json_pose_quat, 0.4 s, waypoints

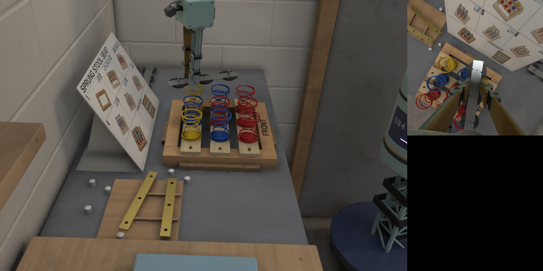R 843 -178 1050, 1 -1 -100, 11 -99 1, 31. Base. Camera 1137 931 1575, -24 -80 -55, -96 28 2
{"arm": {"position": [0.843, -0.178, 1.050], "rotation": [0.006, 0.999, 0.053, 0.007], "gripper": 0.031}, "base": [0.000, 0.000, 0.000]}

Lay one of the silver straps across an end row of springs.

{"arm": {"position": [0.834, -0.066, 1.060], "rotation": [-0.002, 0.992, -0.126, 0.002], "gripper": 0.000}}
